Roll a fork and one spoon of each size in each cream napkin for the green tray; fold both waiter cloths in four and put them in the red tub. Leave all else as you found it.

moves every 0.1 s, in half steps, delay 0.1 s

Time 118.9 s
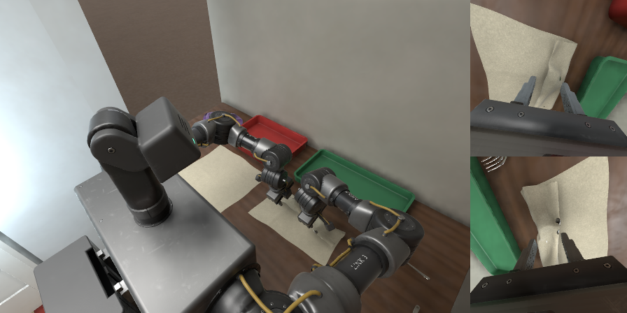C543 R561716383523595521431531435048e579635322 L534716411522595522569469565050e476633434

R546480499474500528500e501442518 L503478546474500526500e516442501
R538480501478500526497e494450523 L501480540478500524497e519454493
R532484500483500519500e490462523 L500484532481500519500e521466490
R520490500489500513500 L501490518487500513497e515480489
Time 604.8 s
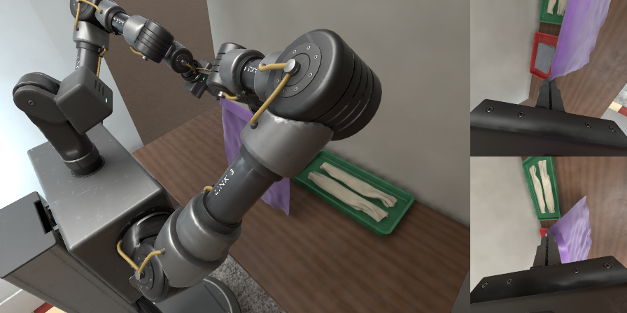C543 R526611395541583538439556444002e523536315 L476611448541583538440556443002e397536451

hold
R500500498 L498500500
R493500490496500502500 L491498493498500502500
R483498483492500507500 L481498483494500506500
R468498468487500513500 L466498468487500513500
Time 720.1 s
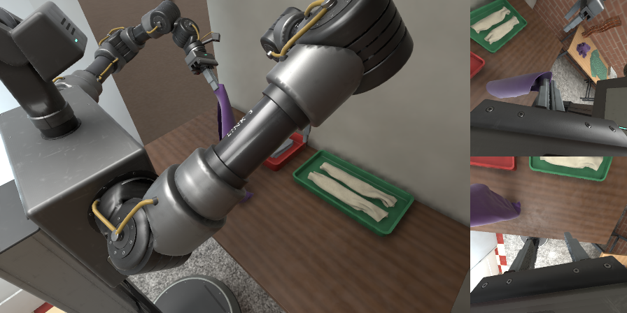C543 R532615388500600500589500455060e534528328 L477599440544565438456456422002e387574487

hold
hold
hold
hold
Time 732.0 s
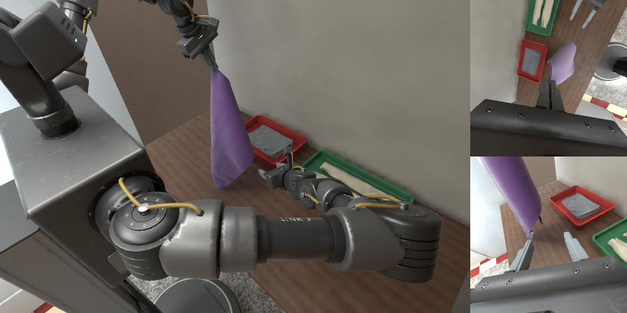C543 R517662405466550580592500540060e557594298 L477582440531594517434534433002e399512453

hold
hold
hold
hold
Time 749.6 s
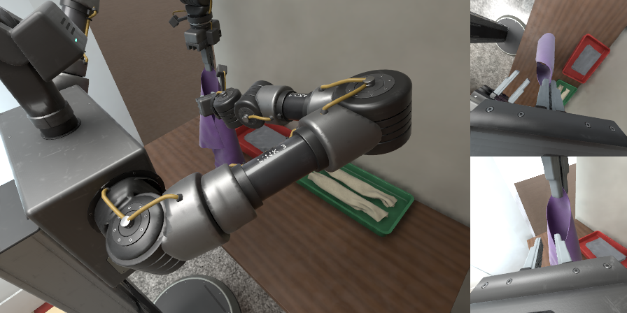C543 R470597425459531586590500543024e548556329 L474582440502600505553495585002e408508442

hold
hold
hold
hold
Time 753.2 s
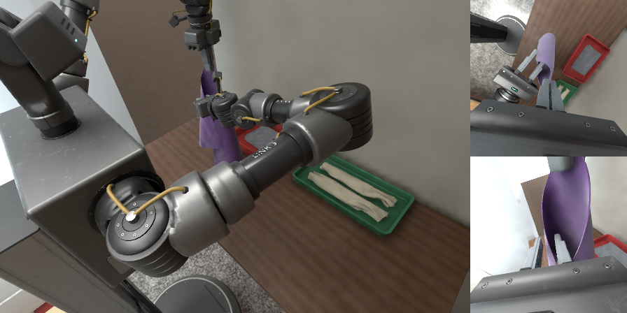C543 R463608440453529583587501549024e544569344 L474582440502600505553495585002e408508442

R502534496502486502500e508534493
R500536496502486502500e508532493
R502536496502486502500e504532496
R500538494502488502497
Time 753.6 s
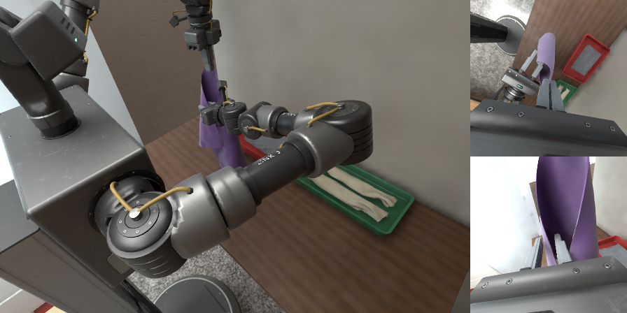C543 R463614439446527580583500556024e546576343 L474582440502600505553495585002e408508442

R504536494502488502500
R504534494502488502500
R504534494502486502500
R501534492502486502500
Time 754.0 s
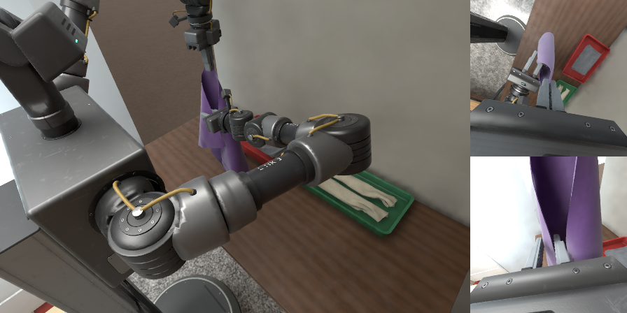C543 R464621438439525575578500563021e547583342 L474582440502600505553495585002e408508442

R503534492502486502500
R503536492502488502500
R503534492502488502500
R501534492502488502500
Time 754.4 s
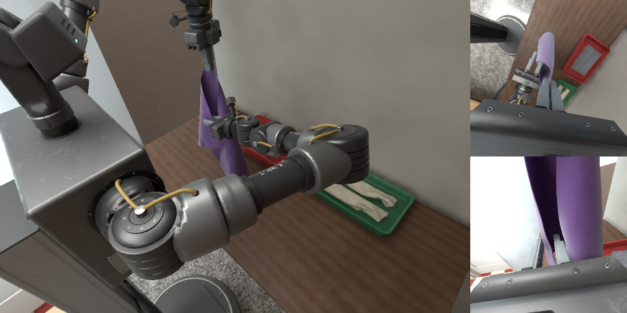C543 R465628437432523570572500570021e547588341 L474582440502600505553495585002e408508442

R501532492502488500500
R503534492500488500500
R503532492500488500500
R505532492500488502500e496516502
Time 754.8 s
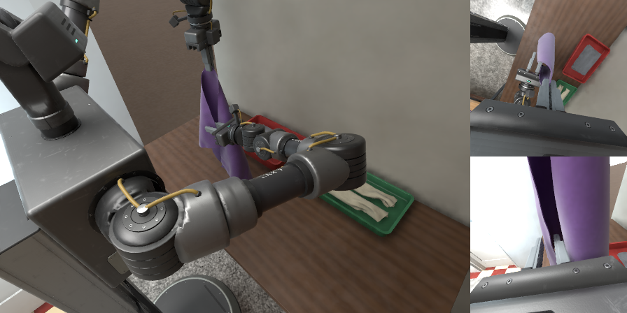C543 R465634435427522564566500575021e546593341 L474582440502600505553495585002e408508442

R503530492500490502500e496516502
R505528492502490502500e496514502
R505530492500490500500
R505530490500490500500
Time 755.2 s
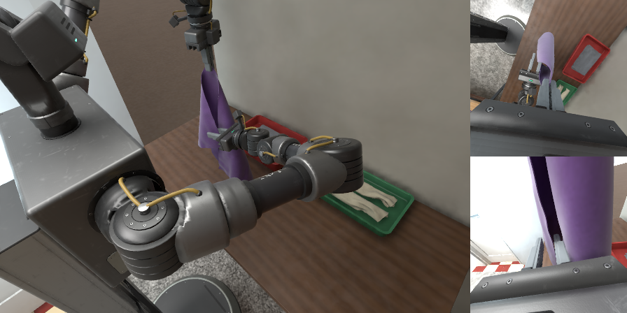C543 R466640434422521559561500579021e546596341 L474582440502600505553495585002e408508442

R503528492500492502500
R503526492502492502500
R504518494
R504514496500496500500
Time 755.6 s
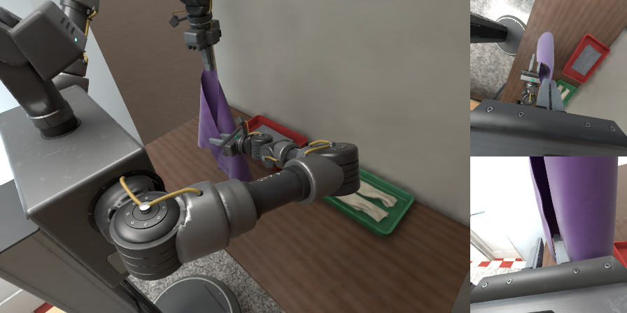C543 R467645432419521555556501583021e545599342 L474582440502600505553495585002e408508442

hold
hold
hold
hold
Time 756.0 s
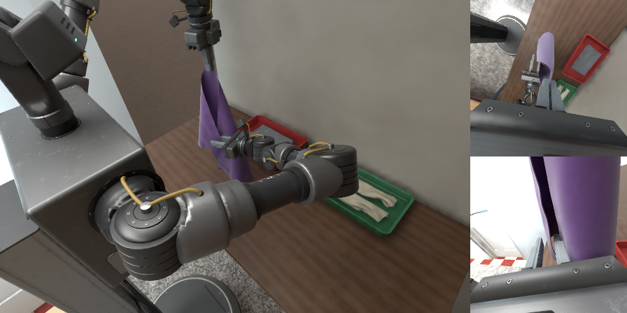C543 R467647432418520553554500584021e545600342 L474582440502600505553495585002e408508442

hold
hold
hold
hold
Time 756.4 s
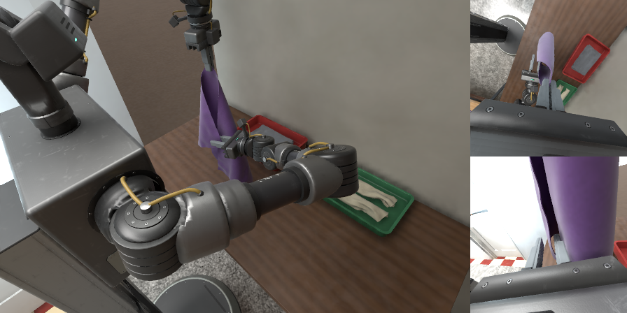C543 R467647432418520553554500584021e545600342 L474582440502600505553495585002e408508442

hold
hold
hold
hold
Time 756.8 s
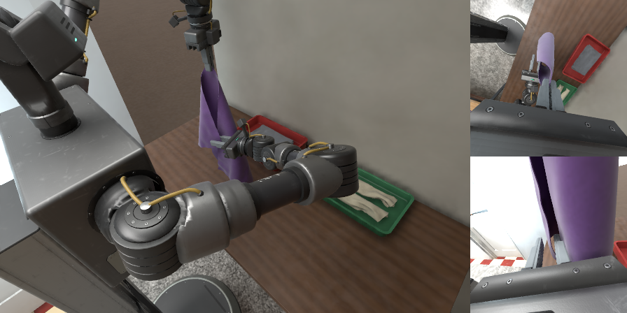C543 R467647432418520553554500584021e545600342 L474582440502600505553495585002e408508442

hold
hold
hold
hold
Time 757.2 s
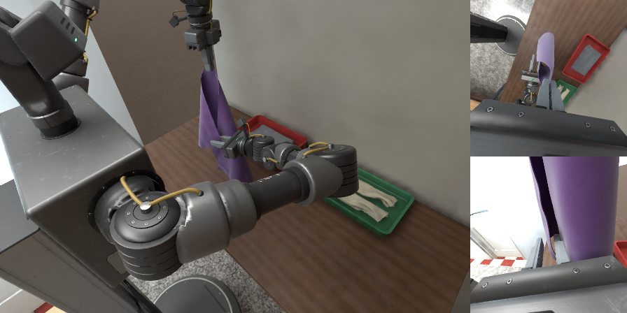C543 R467647432418520553554500584021e545600342 L474582440502600505553495585002e408508442

hold
hold
hold
R500502500
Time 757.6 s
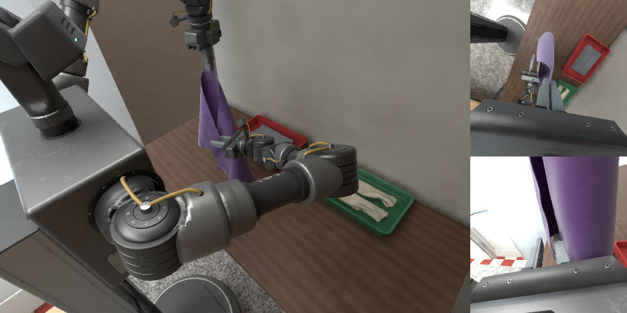C543 R467647432418520553554500584021e545600342 L474582440502600505553495585002e408508442

R502504500
R504508498
R506510498500498500503
R508512497500500500503
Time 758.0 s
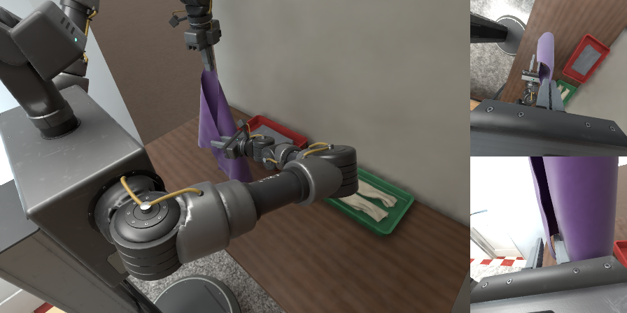C543 R468648432418520553554500584021e545601342 L474582440502600505553495585002e408508442

R508514499
R508514497
R508514497
R506510498
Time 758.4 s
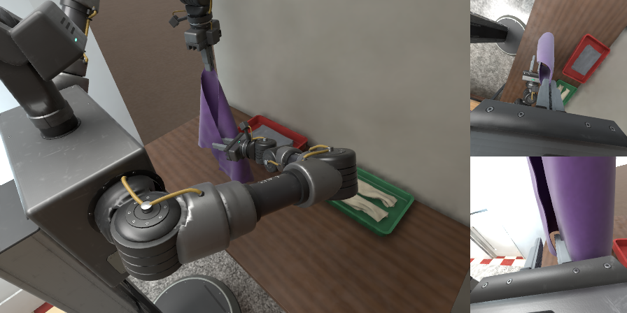C543 R469650431418520553554500584024e544602341 L474582440502600505553495585002e408508442

R504508500
hold
hold
hold
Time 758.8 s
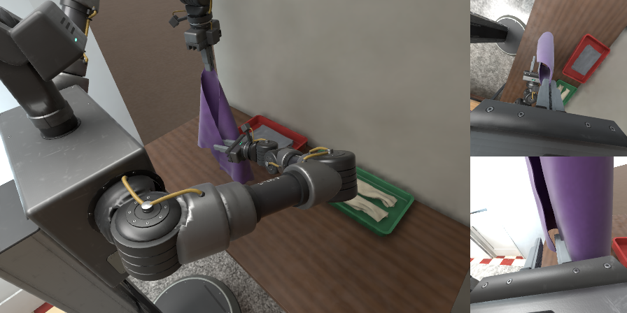C543 R470652431418520553554500584024e544603341 L474582440502600505553495585002e408508442

hold
hold
hold
hold
hold
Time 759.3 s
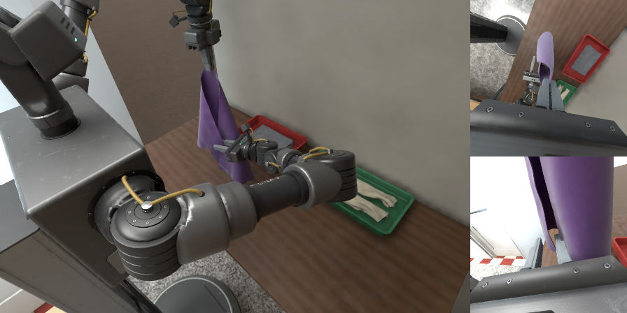C543 R470652431418520553554500584024e544603341 L474582440502600505553495585002e408508442

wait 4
R502498498
R504496498500500500496
R506496498
R506494498500500500492
R506496496
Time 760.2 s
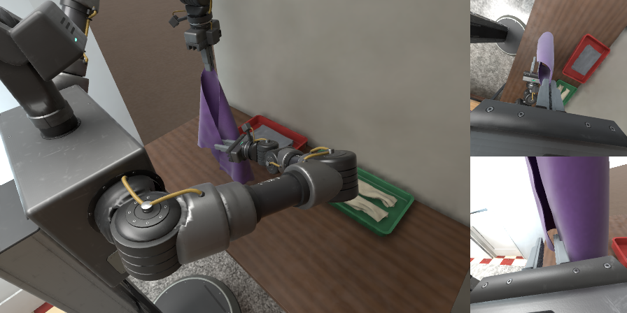C543 R471652431418520553554500584016e545603340 L474582440502600505553495585002e408508442

R504496498
hold
hold
R500500500500498500497
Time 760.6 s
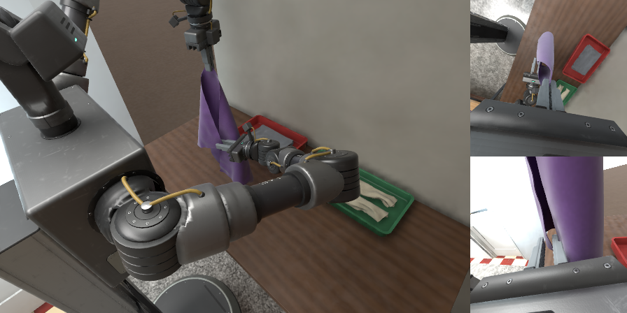C543 R472651430418520553554500584015e545602340 L474582440502600505553495585002e408508442

hold
hold
hold
hold
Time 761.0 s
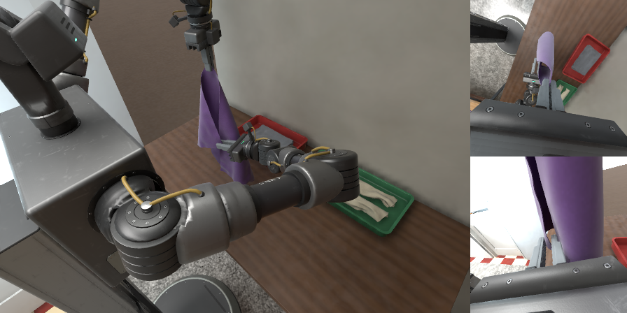C543 R472651430417521552554500584012e545602340 L474582440502600505553495585002e408508442

hold
hold
hold
R500500500500500500487
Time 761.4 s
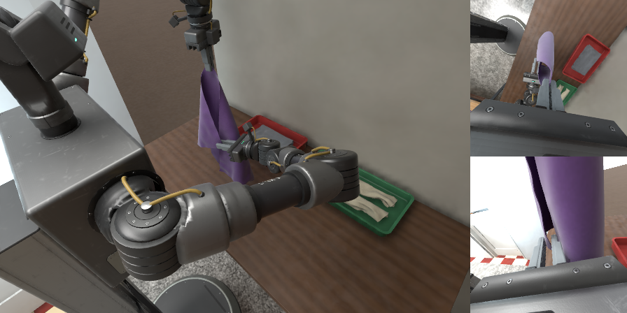C543 R472651430417521552554500584012e545602340 L474582440502600505553495585002e408508442

hold
hold
hold
hold
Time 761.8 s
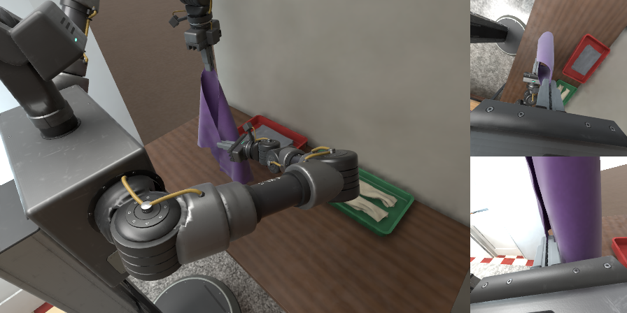C543 R472651430417521552554500584002e545602340 L474582440502600505553495585002e408508442

hold
hold
hold
hold
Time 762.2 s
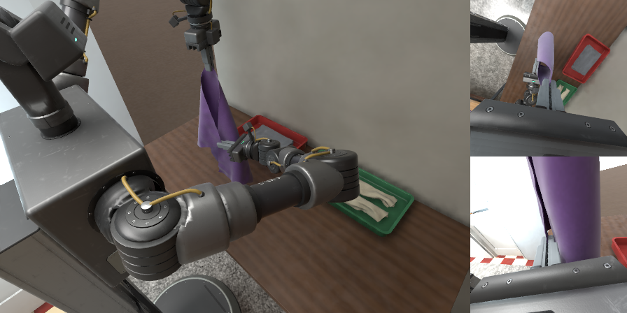C543 R472651430417521552554500584002e545602340 L474582440502600505553495585002e408508442

hold
hold
hold
hold
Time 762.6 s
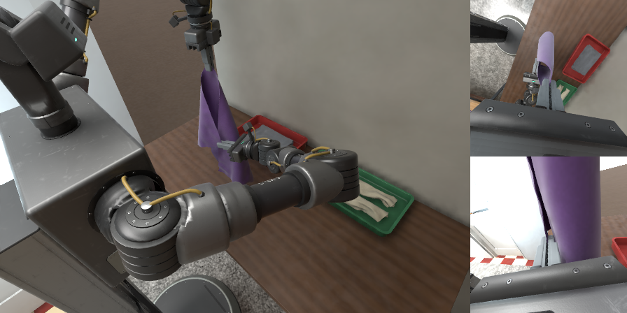C543 R472651430417521552554500584002e545602340 L474582440502600505553495585002e408508442

hold
hold
hold
hold
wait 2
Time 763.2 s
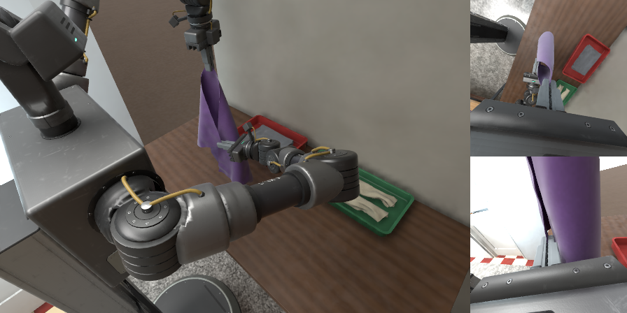C543 R472651430417521552554500584002e545602340 L474582440502600505553495585002e408508442

hold
B497500500
B488500500
R498498498 B476500500
B464500500
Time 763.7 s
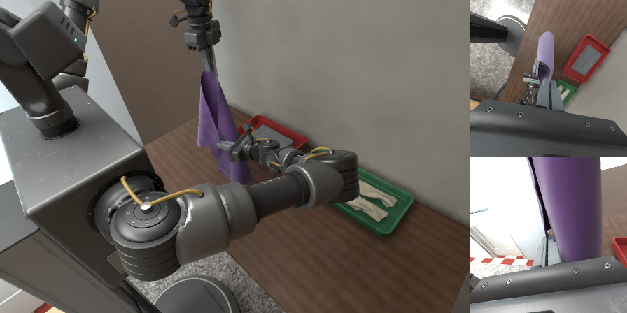C543 R471651430417520552554501584002e544602339 L474582440502600505553495585002e407508441

B453500501
B443500501
B437500501
B432500501
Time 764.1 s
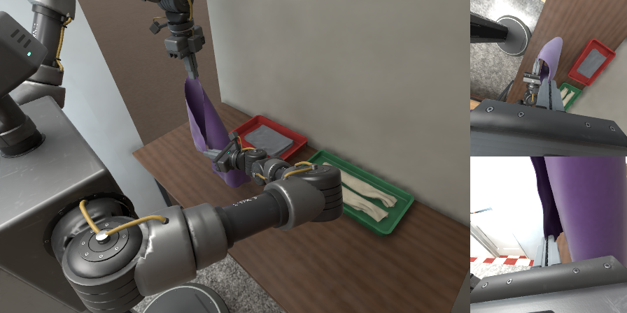C543 R457651417417520552554501584002e531602327 L459582427502600505553495585002e394508429

B432500501
B432500501
B435500501
B440500501
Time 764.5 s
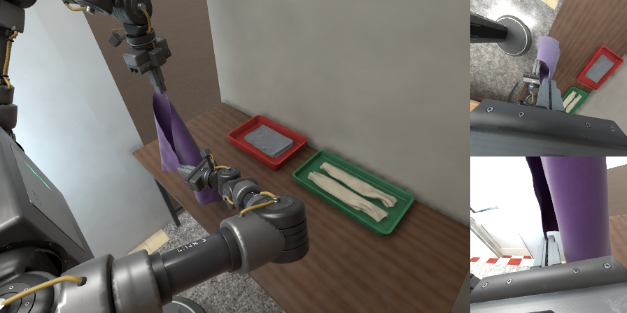C543 R436651398417521552553500585002e510602308 L438582408502600505553495585002e373508410

B448500500
B457500500
B468500500
B480500501
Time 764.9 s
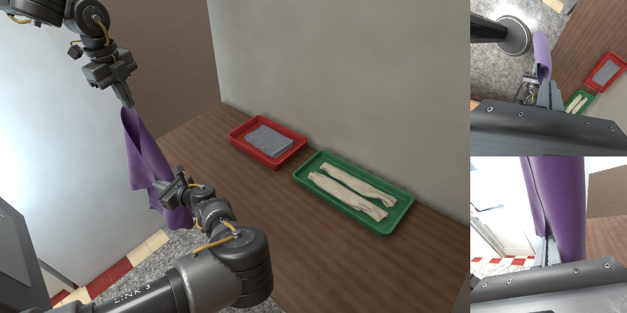C543 R419650383417521552553500585002e494602293 L421582392502600505552495585002e357508395

R504504504500500500500
hold
hold
hold
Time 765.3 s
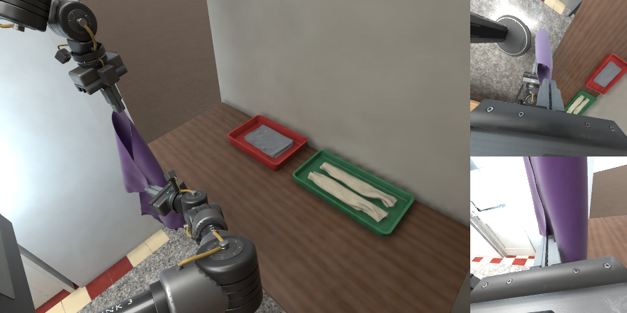C543 R416651380417521552553500585002e490602290 L418582389502600505552495585002e353508392

R498498498
R496496496
hold
hold
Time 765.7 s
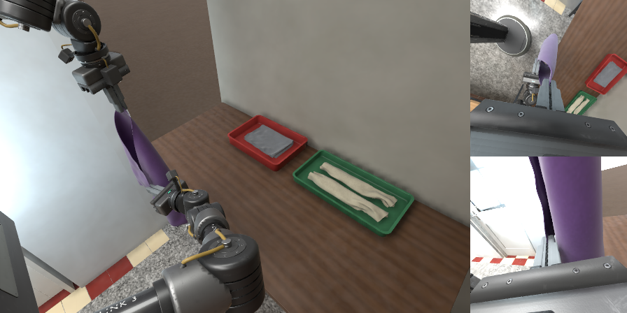C543 R416651380417521552553500585002e491602290 L418582390502600505552495585002e353508392

hold
hold
hold
hold
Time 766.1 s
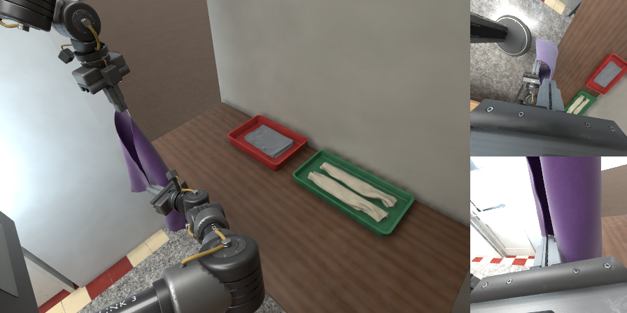C543 R416651380417521552553500585002e491602290 L419582390502600505552495585002e353508392

hold
hold
hold
hold
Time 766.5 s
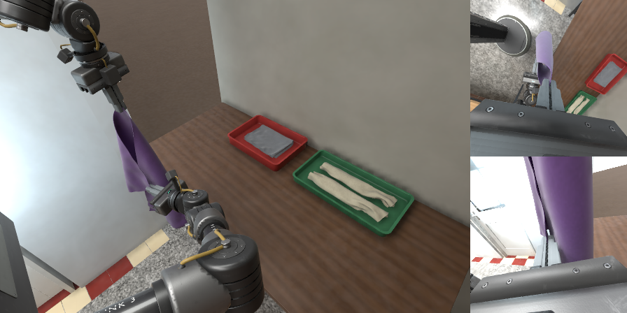C543 R416651380417521552553500585002e491602290 L418582390502600505552495585002e353508392

hold
hold
hold
hold
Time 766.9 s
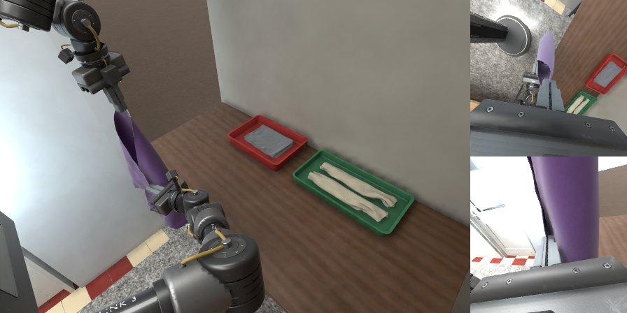C543 R416651380417521552553500585002e491602290 L418582390502600505552495585002e353508392

hold
hold
hold
hold
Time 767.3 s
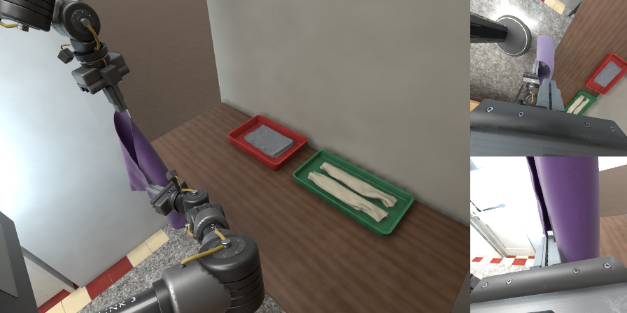C543 R416651380417521552553500585002e491602290 L418582390502600505552495585002e353508392

hold
hold
hold
hold
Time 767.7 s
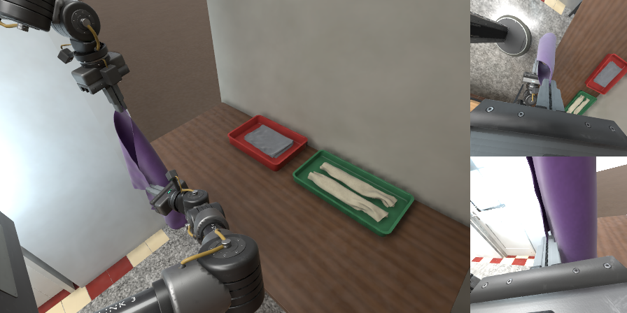C543 R416651380417521552553500585002e491602290 L418582390502600505552495585002e353508392

hold
hold
hold
hold
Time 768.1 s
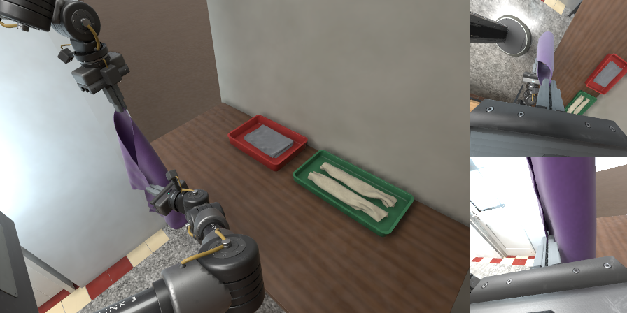C543 R416651380417521552553500585002e491602290 L418582390502600505552495585002e353508392

hold
hold
hold
hold
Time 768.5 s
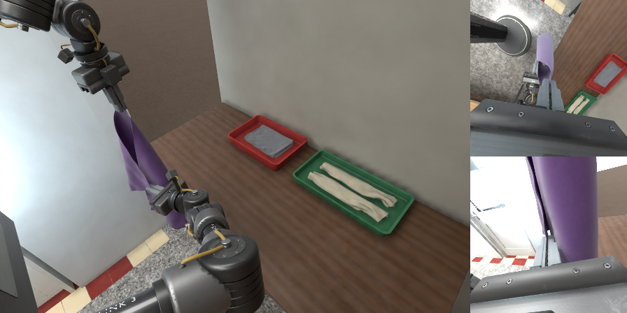C543 R416651380417521552553500585002e491602290 L418582390502600505552495585002e353508392

hold
hold
hold
hold
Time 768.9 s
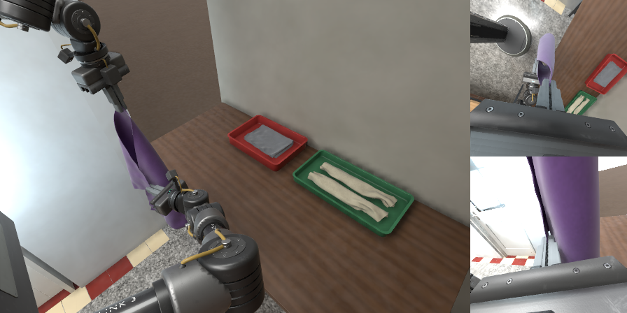C543 R416651380417521552553500585002e491602290 L418582390502600505552495585002e353508392

hold
hold
hold
hold
